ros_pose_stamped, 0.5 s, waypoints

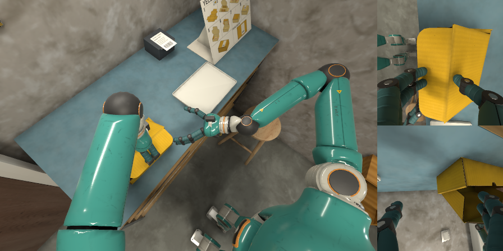R 530 -170 950, 80 41 -43, -43 90 5, 126, tips 0 -76 145, 12 74 146, -12 74 146. L 551 10 1007, -7 2 -100, 100 -5 -7, 45, tips 0 32 145, 12 -30 147, -12 -31 146. Base. Camera 385 80 1552, 19 -39 -90, -78 -62 11
right_pose: {position: {x: 0.5299, y: -0.1702, z: 0.9496}, orientation: {x: -0.174, y: 0.829, z: 0.139, w: 0.513}}
right_gripper: {position: 0.1261}
right_thumb: {thumb_x: 0.0000, thumb_y: -0.0756, thumb_z: 0.1449}
right_index: {index_x: 0.0115, index_y: 0.0736, index_z: 0.1457}
right_middle: {middle_x: -0.0115, middle_y: 0.0737, middle_z: 0.1457}
left_pose: {position: {x: 0.5512, y: 0.0098, z: 1.0075}, orientation: {x: -0.725, y: -0.688, z: 0.017, w: 0.033}}
left_gripper: {position: 0.0449}
left_thumb: {thumb_x: 0.0000, thumb_y: 0.0315, thumb_z: 0.1455}
left_index: {index_x: 0.0115, index_y: -0.0304, index_z: 0.1467}
left_middle: {middle_x: -0.0115, middle_y: -0.0306, middle_z: 0.1464}
base: {forward: 0.0000, left: 0.0000, turn_left: 0.000}

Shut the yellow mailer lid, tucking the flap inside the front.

right_pose: {position: {x: 0.5422, y: -0.1779, z: 0.9516}, orientation: {x: -0.260, y: 0.885, z: 0.095, w: 0.375}}
right_thumb: {thumb_x: 0.0000, thumb_y: -0.0931, thumb_z: 0.1332}
right_index: {index_x: 0.0115, index_y: 0.0912, index_z: 0.1351}
right_middle: {middle_x: -0.0115, middle_y: 0.0919, middle_z: 0.1347}
left_pose: {position: {x: 0.5514, y: 0.0096, z: 1.0073}, orientation: {x: -0.725, y: -0.688, z: 0.016, w: 0.033}}
left_gripper: {position: 0.0446}
left_thumb: {thumb_x: 0.0000, thumb_y: 0.0309, thumb_z: 0.1454}
left_index: {index_x: 0.0115, index_y: -0.0297, index_z: 0.1467}
left_middle: {middle_x: -0.0115, middle_y: -0.0306, middle_z: 0.1474}
base: {forward: -0.0002, left: 0.0000, turn_left: 0.000}
